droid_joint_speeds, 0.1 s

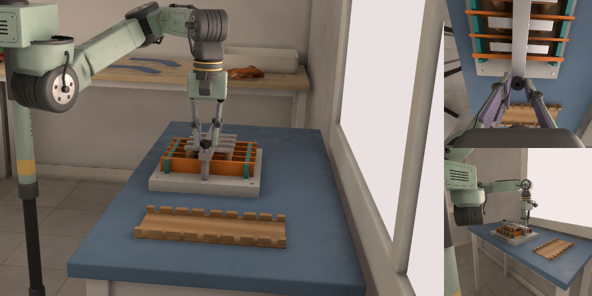R joints -67 108 74 125 -114 -92 -154, 591 -3 125, 0 0 -100, 100 5 0, 24. Torso joints 604. Base. Camera 728 -1208 468, -8 95 -29, 99 9 4

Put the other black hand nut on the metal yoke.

[0.00, -0.02, 0.03, 0.02, 0.04, 0.02, -0.01, 0.88, 0.000, 0.000, 0.000, 0.00]
